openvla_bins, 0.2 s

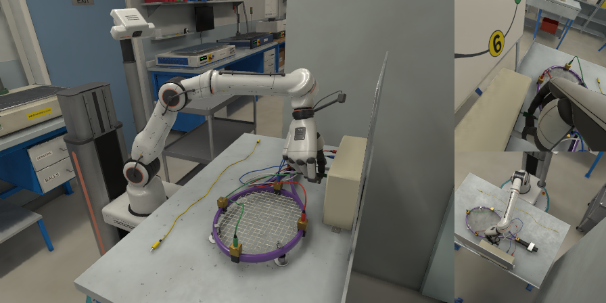R 295 79 948, 44 75 49, -46 66 -59, 0, tips 24 53 154, 26 78 157, 9 64 89, -14 61 79, -31 59 72. Base. Camera 619, -5 -90 -44

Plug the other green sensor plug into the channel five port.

128 128 128 128 128 128 1 128 133 125 129 123 126 128 128 128 128 128 128 127 129 128 128 128 128
